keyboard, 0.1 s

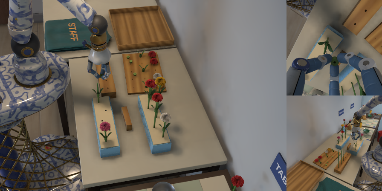R -132 1012 1094, 1 100 1, 95 -1 30, 11, tips 0 -13 146, 13 7 146, -11 6 147. Base. Camera 1225, 3 72 70, 100 -4 0

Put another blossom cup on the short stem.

> a6 r1 s4 x11
